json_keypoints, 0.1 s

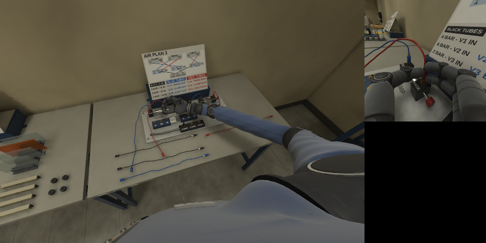R 846 -99 68, 57 80 -17, 82 -57 4, 3, tips 0 -15 159, 15 9 160, -15 12 161. Base. Head -16 53. Camera 126 -28 830, 57 -17 -80, -28 -96 0
{"arm": {"points": [777.6, -195.7, 88.2, 836.5, -92.7, 67.4, 855.3, -105.8, 68.2], "thumb": [0.0, -14.9, 159.1], "index": [15.2, 8.9, 159.7], "middle": [-15.2, 12.1, 161.0]}, "base": [0.0, 0.0, 0.000], "head": [-0.287, 0.929]}

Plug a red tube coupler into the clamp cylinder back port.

{"arm": {"points": [776.4, -196.0, 80.1, 836.5, -93.9, 58.7, 852.8, -105.3, 59.4], "thumb": [0.0, -0.7, 149.9], "index": [15.2, -1.2, 153.4], "middle": [-15.2, -1.2, 153.5]}, "head": [-0.286, 0.929]}
